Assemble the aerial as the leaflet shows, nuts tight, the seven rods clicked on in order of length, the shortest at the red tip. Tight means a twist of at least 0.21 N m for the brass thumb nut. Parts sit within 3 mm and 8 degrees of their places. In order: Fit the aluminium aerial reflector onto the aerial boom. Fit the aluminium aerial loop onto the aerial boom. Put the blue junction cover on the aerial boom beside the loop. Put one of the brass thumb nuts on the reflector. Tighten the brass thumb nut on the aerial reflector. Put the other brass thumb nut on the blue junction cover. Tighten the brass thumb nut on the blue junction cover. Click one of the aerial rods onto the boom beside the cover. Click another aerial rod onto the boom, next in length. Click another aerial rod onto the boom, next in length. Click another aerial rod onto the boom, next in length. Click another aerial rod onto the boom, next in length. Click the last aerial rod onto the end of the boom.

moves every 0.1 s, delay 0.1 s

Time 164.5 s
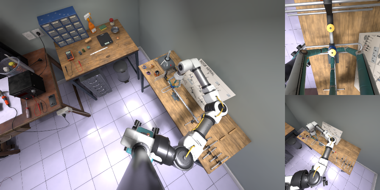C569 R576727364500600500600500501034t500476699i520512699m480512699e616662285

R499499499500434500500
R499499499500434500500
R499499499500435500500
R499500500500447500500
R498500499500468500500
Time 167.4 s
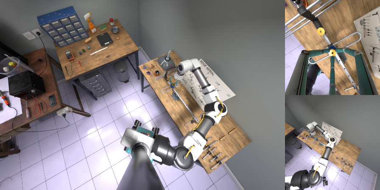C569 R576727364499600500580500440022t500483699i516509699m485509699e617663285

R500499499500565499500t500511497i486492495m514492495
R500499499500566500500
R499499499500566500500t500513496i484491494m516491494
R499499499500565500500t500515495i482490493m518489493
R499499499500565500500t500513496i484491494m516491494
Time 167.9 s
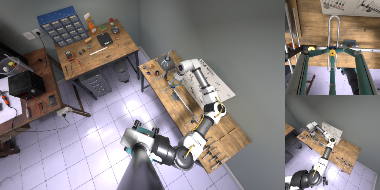C569 R576727364499600500493500400022t500483699i515509699m485509699e616665284

R499499499500565500500t500515495i482490493m518490493
R499499499500566500500t500511497i487492496m514492495
R499499499499565500500t500513496i484491494m516490494
R499499499499565500500t500511497i486492495m514491495e497509501
R499499499500565500500t500513496i484491494m516490494
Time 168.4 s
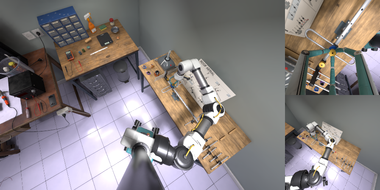C569 R577727364500600500412500453022t500483699i516509699m485509699e616667284

R499499499500566500500t500511497i486492495m514492495
R499499499500566500500t500512496m515491494
R498499499500565500500i485491495
R498499499500565500500t500513496i483490494m517489493
R498499499500553500500t500510497i486492495m514491495
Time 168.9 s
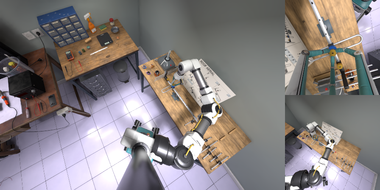C569 R577727364500600500413500549022t500483699i516509699m485509699e615670284

R498499499499532500500
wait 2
Rt500511497i485491495m515491494
Rt500513496i483490494m518490493
Rt500507498i491495497m509495497
Rt500499500i501500500m500500501
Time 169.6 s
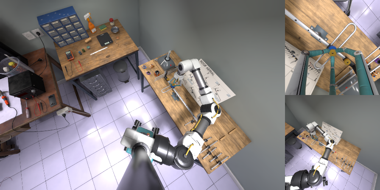C569 R576727364500600500437500578024t500483699i516510699m484509700e614672285

Rm499500500
Rt500498500i502501500m499501500
Rt500498500i502501500m499501499
Rt500498500i502501500m498501500
R499498500t500497500i502501500m497501500
Ri502501500m497501500
Rt500498500m498501500
hold
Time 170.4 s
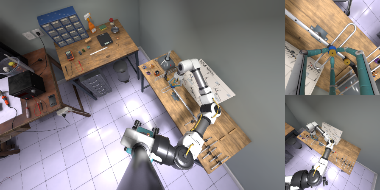C569 R576727364500600500437500578033t500478699i520512699m480511700e614672285

R499498499501488499500t500499500
R499498499501466500500
R499498499500447500500
R498498499500437500500
R498498499500434499500
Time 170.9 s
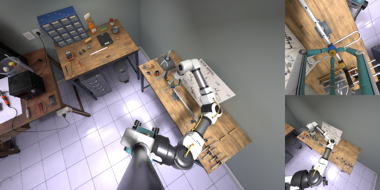C569 R576727364500600500411500545034t500476699i520512699m479512700e614671285

R498498499500433500500
R499498499500433500500
R499499500500433500500
R499499500500434500500
R499499499500434500500
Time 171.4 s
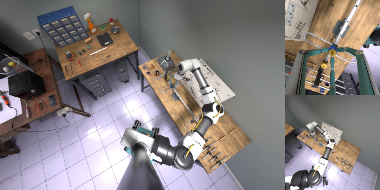C569 R576727364500600500416500446034t500476699i520512699m479512700e615668285

R499499499500434500500
R499499499501433500500
R499498499500433500500
R499498499500433500500
R499498500500433500500
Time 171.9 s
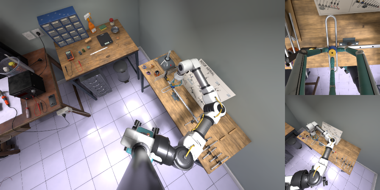C569 R576727364500600500502500400034t500476699i520512699m479512700e616665285

R499500500500433500500
R499499500500434500500
R499499499500434500500
R499498499500434500500
R499498499500433500500
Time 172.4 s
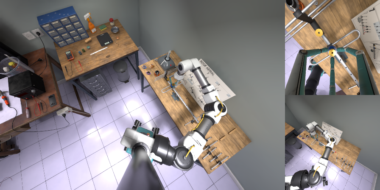C569 R576727364500600500587500450034t500476699i520512699m479512700e616663285

R498498499500433500500
R498499499500433500500
R498499499500433501500
R499499500500434501500
R499499500500434500500
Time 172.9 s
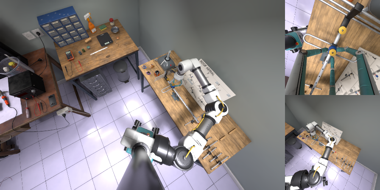C569 R576727364500600500587500549034t500476699i520512699m479512700e617661285

R499499500500433500500
R498499499500433500500
R498500499500433500500
R499500499500446500500
R499500499500468500500
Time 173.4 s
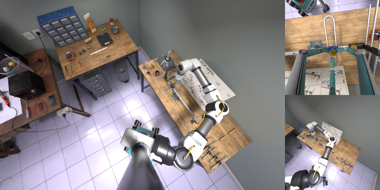C569 R576727364500600500504500600034t500476699i520512699m479512700e617660285

R499499500500487500500
hold
hold
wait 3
R498500499
hold
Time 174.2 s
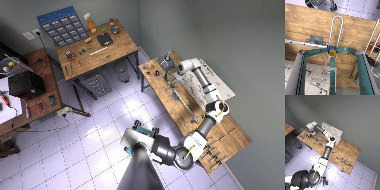C569 R576727364500600500485500599034t500476699i520512699m479512700e617660285

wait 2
Rt500502500i498498500m503499500
Rt500504500i496497500m505498500
hold
Rt500504500i496498500m504497500
Rt500504500i496498500m500499500
